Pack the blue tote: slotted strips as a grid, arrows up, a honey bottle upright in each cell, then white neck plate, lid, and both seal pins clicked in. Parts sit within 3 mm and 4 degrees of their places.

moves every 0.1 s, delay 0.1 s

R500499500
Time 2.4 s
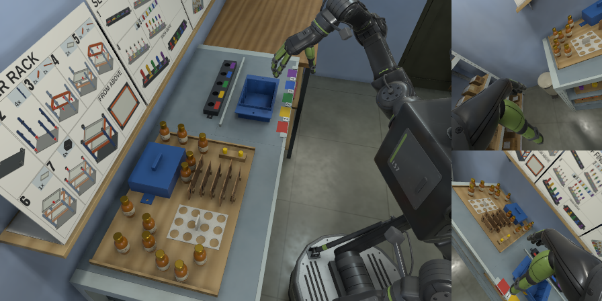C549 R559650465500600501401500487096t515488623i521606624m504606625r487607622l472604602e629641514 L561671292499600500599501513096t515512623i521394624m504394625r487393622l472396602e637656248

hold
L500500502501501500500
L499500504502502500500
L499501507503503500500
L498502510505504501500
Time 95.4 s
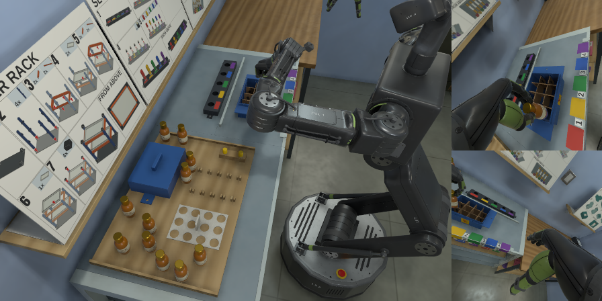C549 R621650565501600500412500548096t515488623i521606624m504606625r487607622l472604602e706641563 L546690505499600498552499415018t515471624i524439626m507436626r490459561l479460555e532644412

Lt501492498i499505498r500499497
Lt500495499i499503499m500503499l500499498
Lt500496499i499502500r500500499l500500499
Lt500496499m500502499r500500501l500501501
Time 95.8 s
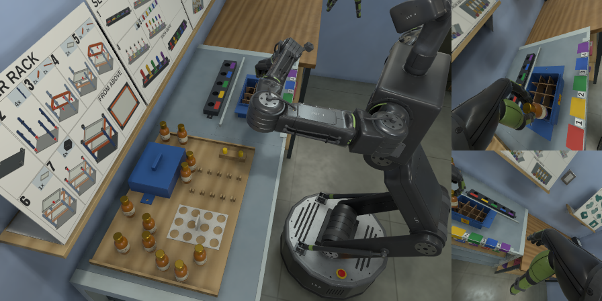C549 R621650565501600500412500548096t515488623i521606624m504606625r487607622l472604602e706641563 L546690505499600498552499415018t515471625i524439625m507436625r490458558l478459553e532644412

Lt500497499r500501502l501501502
Li500502499r500501503l501501503
Lt500497499r500501503
L500502499499500500500m500501500l500500502
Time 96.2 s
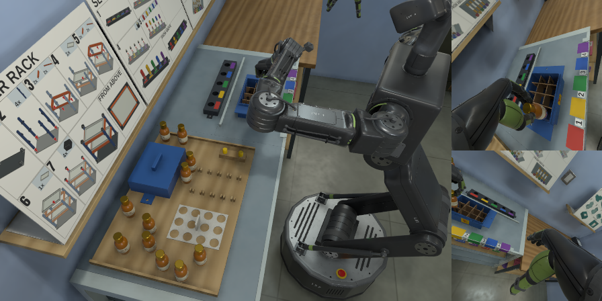C549 R621650565501600500412500548096t515488623i521606624m504606625r487607622l472604602e706641563 L546690505499600498552499415019t515472624i524439625m507436625r490459561l479460556e532644412

L500507500497500500500t500494499m500502500
L500511501t501491498i499503499m499504499r500499499l500500499
L501514500t501490498i499504499r500499497l500500498
L501516499t501492498
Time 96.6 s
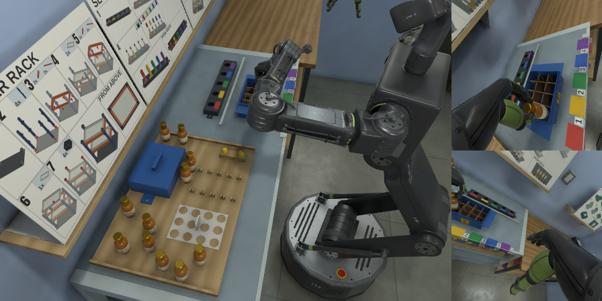C549 R621650565501600500412500548096t515488623i521606624m504606625r487607622l472604602e706641563 L546694506499600495552496415018t515471624i524439625m506436626r490459562l479460556e532645414

L500517498t501494498r500500497l500499498
L500519498t500495499i500503499r500499498
L500522498m500503498r500499500
L501524499t500495499e500511502
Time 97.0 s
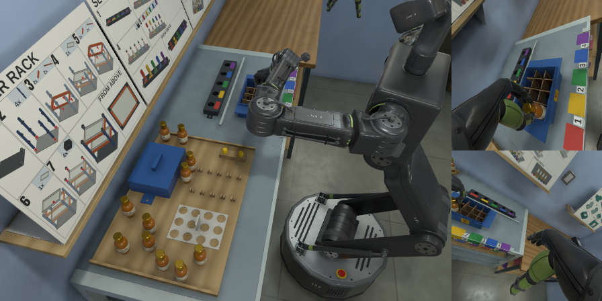C549 R621650565501600500412500548096t515488623i521606624m504606625r487607622l472604602e706641563 L546702506499600495552496415018t515471624i524439625m506437626r490458558l478459554e532650414

L501523499r500500501l501500501e500510502
L501518499
L500511498t500493498m500504499
L500504498t500492498i499503499r499500499l500500499
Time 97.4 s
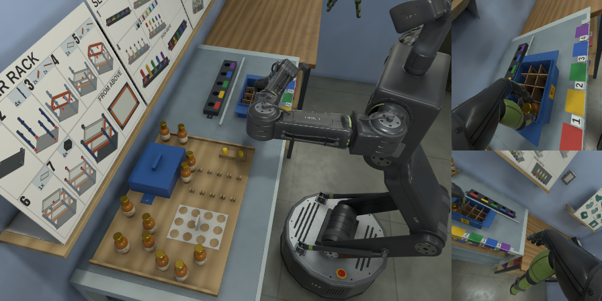C549 R621650565501600500412500548096t515488623i521606624m504606625r487607622l472604602e706641563 L546712506499600495552496415018t515471624i524439625m506436625r490458560l479459554e532655415

hold
L501499499i499504499r500500498
Ll500500499
hold
hold
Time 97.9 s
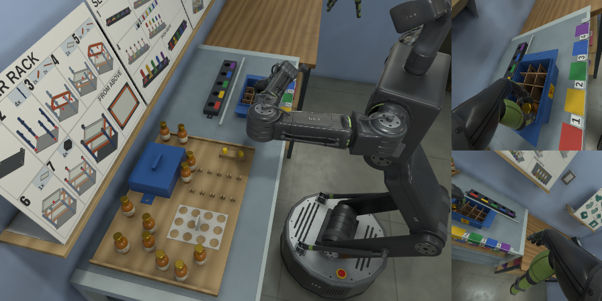C549 R621650565501600500412500548096t515488623i521606624m504606625r487607622l472604602e706641563 L546713506499600495552496415018t515471624i524439625m506436625r490458558l478459553e532656415

Lt500496499i500502499m500502499
Lt500499500i500501500m500501500
Lt500502500i500498500m500498500
Lt500504500i500496500m500496500
Lt500506500i500491500m500494500r500500502l500500502
Lt500506500r500500503l500501504
Lt501506500r500501504
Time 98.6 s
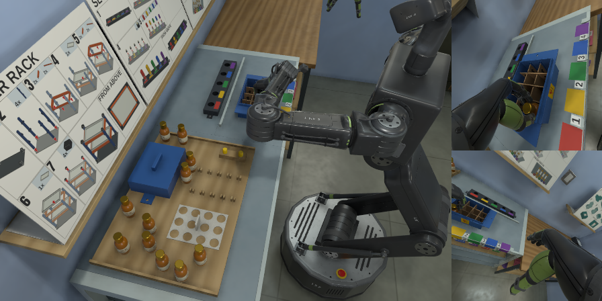C549 R621650565501600500412500548096t515488623i521606624m504606625r487607622l472604602e706641563 L546713506499600495552496415027t514474624i524433625m506432625r490458559l478459553e532655415

Lr500500504l500500503
L501493498t501508500i500497500m500497500l500500502
L500481498t501508501r500500502
L494469496500498500500t500502501r500500502l501500501
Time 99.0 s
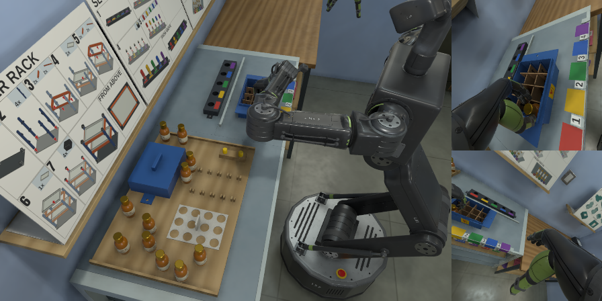C549 R621650565501600500412500548096t515488623i521606624m504606625r487607622l472604602e706641563 L546712506499600495552496415034t515479624i524429626m506429626r490458563l478460557e532655415

L483463491501496500500t500498500l501500501
L470466485501496500500t500496500r500500502e498483478
L458479479501496500500r500501501l500501501e498489472
L451491476501495500500e499496471
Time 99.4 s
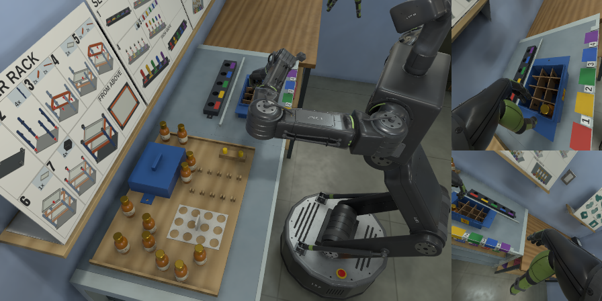C549 R621650565501600500412500548096t515488623i521606624m504606625r487607622l472604602e706641563 L537697501499600496556497417038t515480624i524427626m506427626r490459565l479460559e531647406

L449497476501496500500r500501501
L449499475501496500500
L449499475501496500500
L449500476501496500500
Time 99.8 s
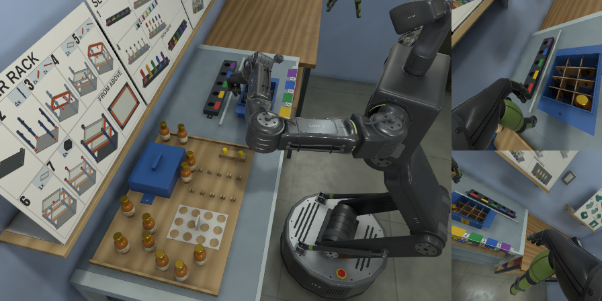C549 R621650565501600500412500548096t515488623i521606624m504606625r487607622l472604602e706641563 L518696492500600497561498421037t515480625i524427626m506427626r490460566l478461559e531648397

L449500476501496501500
L449500475501496501500e501501489
L449500474500496501500
L449500475501496501500
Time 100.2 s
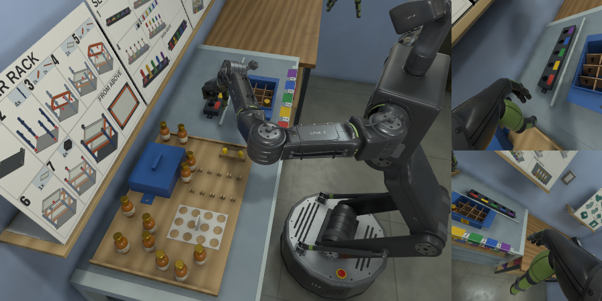C549 R621650565501600500412500548096t515488623i521606624m504606625r487607622l472604602e706641563 L496696482500600498565499424037t515480625i524427626m506427626r490460566l478461559e532650390

L450501475501496500500
L451502476501496500500
L455506478501496501500
L466511483501496501500
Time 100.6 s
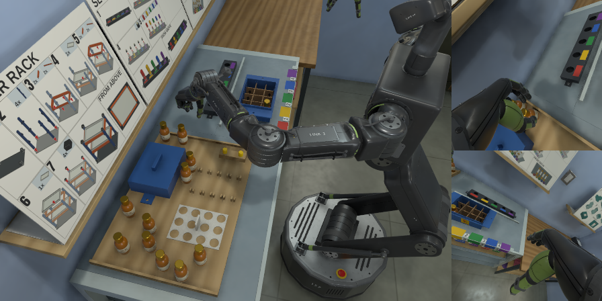C549 R621650565501600500412500548096t515488623i521606624m504606625r487607622l472604602e706641563 L474697472500600499569499428037t515480625i524427626m506427626r490460566l478461559e532653390

L483514491
L496513497500499501500
L500508499
hold
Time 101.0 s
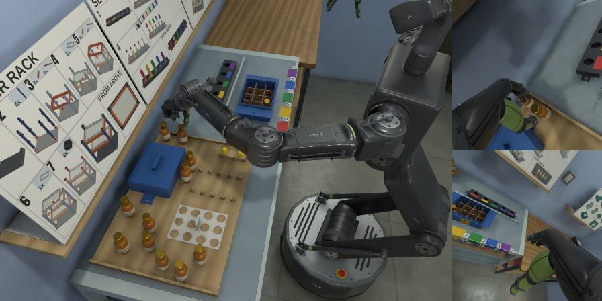C549 R621650565501600500412500548096t515488623i521606624m504606625r487607622l472604602e706641563 L464702467500600500572500431037t515480625i524427626m506427626r490460566l478461559e531656393

hold
hold
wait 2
L501499500
hold
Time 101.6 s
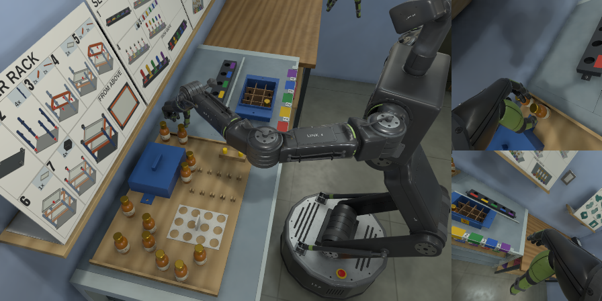C549 R621650565501600500412500548096t515488623i521606624m504606625r487607622l472604602e706641563 L464703467499600500572500431037t515480625i524427626m506427626r490460566l478461559e531656393

hold
L501499499
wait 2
L501506499e500498500
L501514500500499499500e500504503
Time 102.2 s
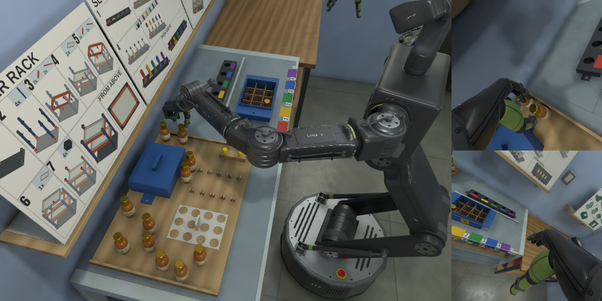C549 R621650565501600500412500548096t515488623i521606624m504606625r487607622l472604602e706641563 L465704467499600500572500431037t515480625i524427626m506427626r490460566l478461559e531657393

L501518499e500508502
L500518499
L501511499
hold
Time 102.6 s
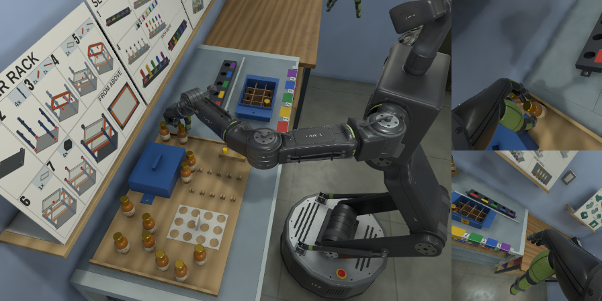C549 R621650565501600500412500548096t515488623i521606624m504606625r487607622l472604602e706641563 L464711467501600499573499431037t515480625i524427626m506427626r490460566l478461559e532659393

L501499499
Lt500495500i500505500m500505500
Lt500490500i500506500m500506500
Lt500495500
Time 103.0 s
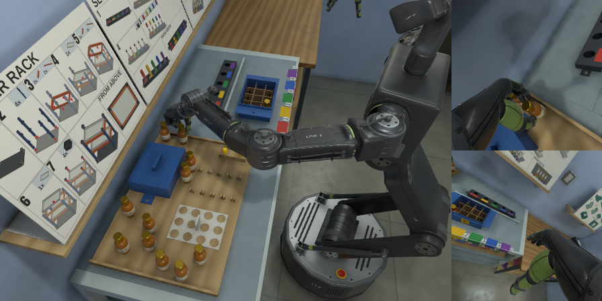C549 R621650565501600500412500548096t515488623i521606624m504606625r487607622l472604602e706641563 L465712468500600500573499431033t515477625i524429626m506429626r490460566l478461559e532659393

Lt500495500i499506500m500506500
Lt500497499i499503499m500503499
Lt501485496i499507498m500507497r500500498l501500499
Lt502480493i499508497m500508496r500500497l501500497
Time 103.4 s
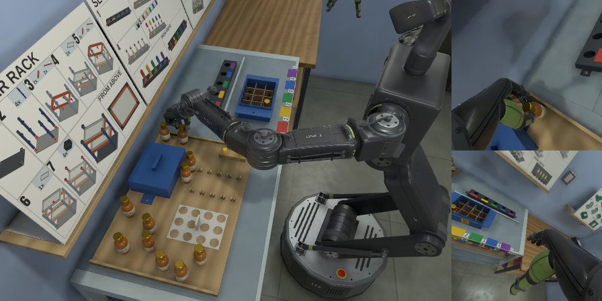C549 R621650565501600500412500548096t515488623i521606624m504606625r487607622l472604602e706641563 L465712468500600500573499431021t515471624i523435625m506435625r490460566l478461559e532659393

Lt502479493i499510497m500509496
Lt501480493i498511497m500510496r500500497
Lt501479492i498512496m500512495r500500497l501500498
Ll501499498
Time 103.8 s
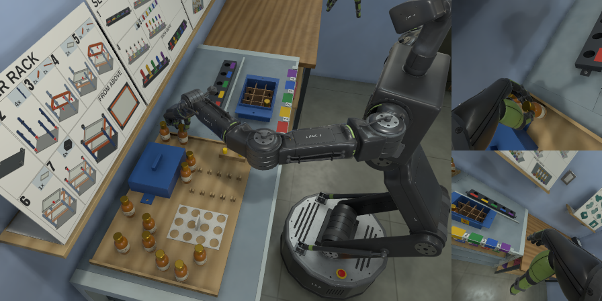C549 R621650565501600500412500548096t515488623i521606624m504606625r487607622l472604602e706641563 L465712468500600500573499431017t516468623i523436625m506436625r491460562l479461556e532659393

Lt502480493m499511496r499500497l500499498
Lt501481493i498511497r499500497l500500498
L500497499
L500485499500501500500t501482494i499510497m500510496r500499497l500499498
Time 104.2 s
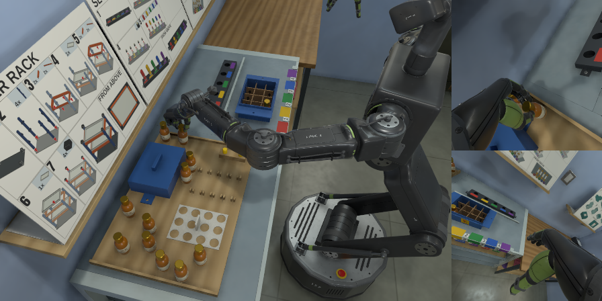C549 R621650565501600500412500548096t515488623i521606624m504606625r487607622l472604602e706641563 L465712467500600500573499431017t516468624i523436625m505436625r490460559l479460553e532659393

L501470499t501484495m501509497
L503456499501502500500t501485495i499509497m501508497
L506448499501504500500t501486496i499508498r500499499l500499499
L518450500500505500500t501487496i499507498m500507497r500499499e502477491
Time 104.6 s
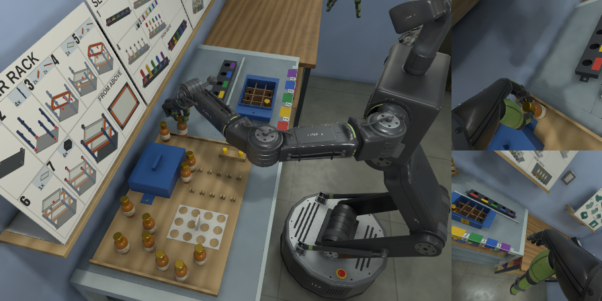C549 R621650565501600500412500548096t515488623i521606624m504606625r487607622l472604602e706641563 L466695468500600500570500429017t515469624i524437625m506436625r490459557l479459552e532653392

L533459503500505500500t501488496e503478485
L544473511500504500500i498506498m500506497r500498499
L548485519500504499500t500489497m500506498
L549493526500504499500t501487497
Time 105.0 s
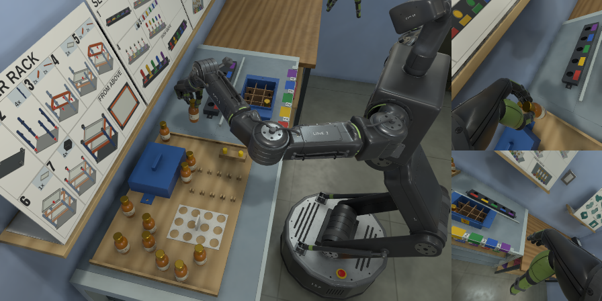C549 R621650565501600500412500548096t515488623i521606624m504606625r487607622l472604602e706641563 L482683473500600500565500424018t515469624i524437625m507436625r490457556l478458551e533646387

L549497530500504499500t501486496i499507498m499507498
L549499530500504499500t501485495m499507497
L549498529500504500500t501486496e499492514
L548498529500504500500t501488496i499506498
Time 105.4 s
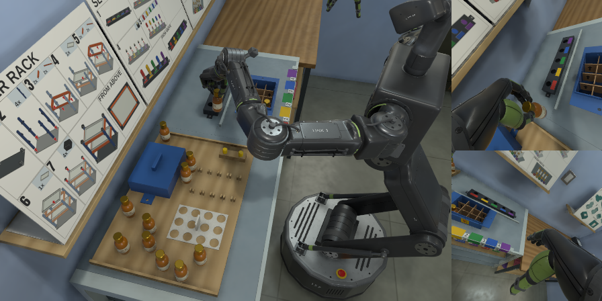C549 R621650565501600500412501548096t515488623i521606624m504606625r487607622l472604602e706641563 L503683486500600500561500421017t515469624i524437625m506436625r490457556l478458551e532644391

L549498530500504499500
L548499529500504499500m500506498
L548500529501504499500t501486496i499507498
L547504528501504499500t501485495i499508498m500507497e501496528
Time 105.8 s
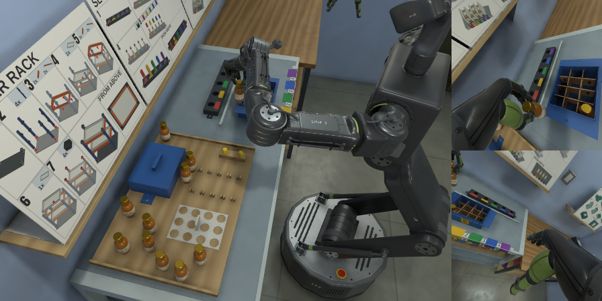C549 R621650565501600500412500548096t515488623i521606624m504606625r487607622l472604602e706641563 L521683498501600500557500418017t515469624i524437625m506436625r490457556l478458551e532643399

L544509526500504500500t501484495m500508497e502498529
L529514517500504500500e502502522
L514518507
L504512500t501486496
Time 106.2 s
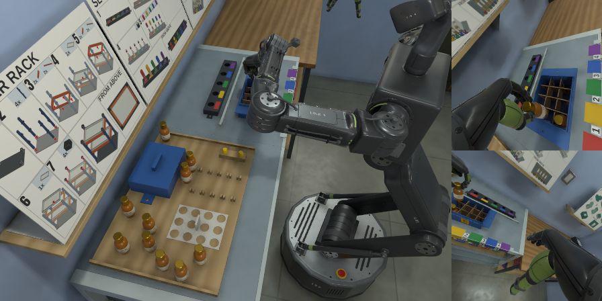C549 R621650565501600500412500548096t515488623i521606624m504606625r487607622l472604602e706641563 L536688508501600500552499415017t515469624i524437625m506436625r490457556l478458551e532642410

L501505498
hold
hold
Lt501487496i499507498m500506498
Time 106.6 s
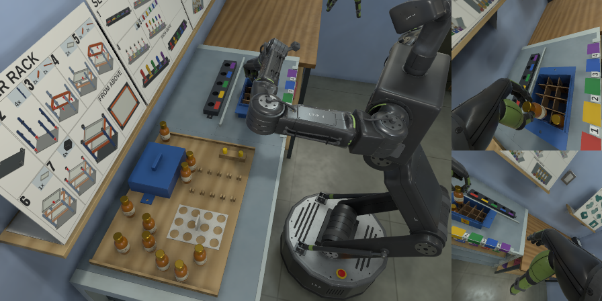C549 R621650565501600500412500548096t515488623i521606624m504606625r487607622l472604602e706641563 L536691508501600500552500415017t515469624i524437625m506436625r490457556l478458551e532644411

hold
L500499499i499506498
L499502499t501488497
L499506499500501500500
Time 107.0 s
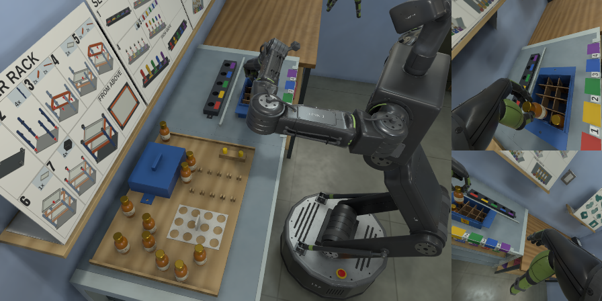C549 R621650565501600500412500548096t515488623i521606624m504606625r487607622l472604602e706641563 L536691508501600500552500415017t515469624i524437625m506436625r490457556l478458551e532644411

L499511499
L499514499
L500516499t501489497
L501517498m500505498
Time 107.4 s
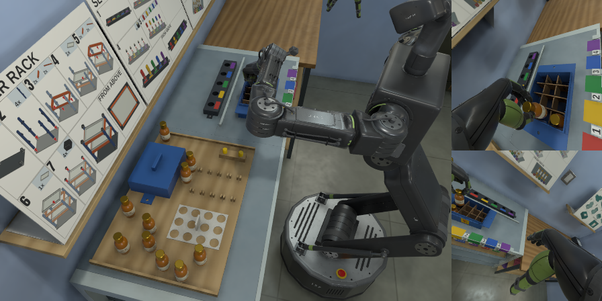C549 R621650565501600500412500548096t515488623i521606624m504606625r487607622l472604602e706641563 L535696508502600500551499414017t515469624i524437625m506436625r490457556l478458551e532647411

L501520498
L501523498i499505499
L501530499t501486496
L501533499t501482494i499505498m500506499
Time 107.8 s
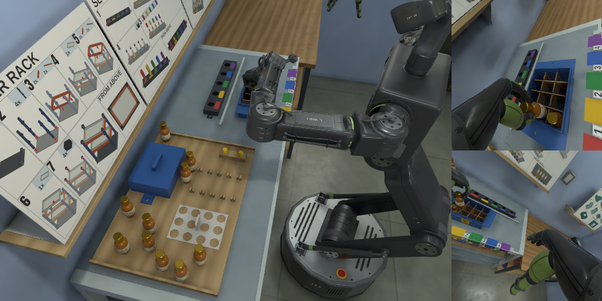C549 R621649564500600500412500548096t515488623i521606624m504606625r487607622l472604602e706641563 L535703508500600502552502414018t516473625i523441624m505439622r490457556l478458551e532652411

L503535499t501485496i499501500m501502502e501514505
L504534501t502484497i500498501m501498504r500501502l500501501
L504530501t500481497m501497505r500501503l501501503
L498501503500500500500t500479496i500499501m501497505r500501504
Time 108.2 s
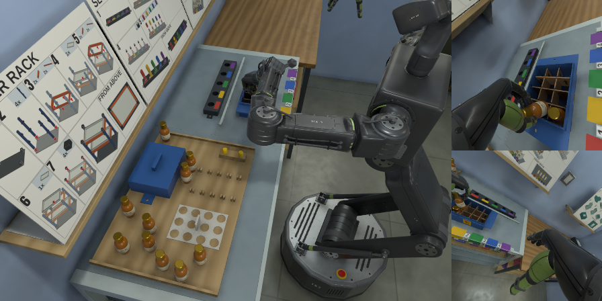C549 R621649564500600501412500548096t515488623i521606624m504606625r487607622l472604602e705641564 L534706508499600503552503415022t516480625i523442623m505444618r490458557l478459552e531653410

Lt500478495
Lt501480495i499503499m501500502l500500501
Lt503488498i499503499
Lt503492499i500503499m500503499r500501502l500501502
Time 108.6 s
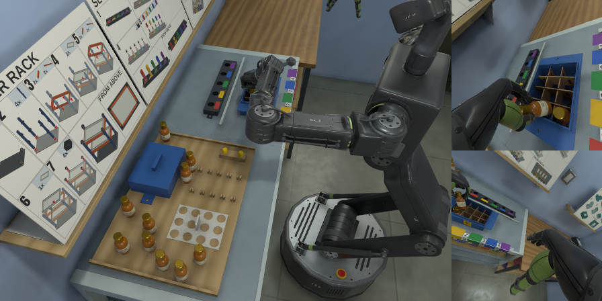C549 R621650565501600500412501548096t515488623i521606624m504606625r487607622l472604602e706642564 L533705509498600503552504415020t514473624i523437625m506438624r490458560l479460554e531653410

L502503498
L501502498
L501501498499500499500
L501500498
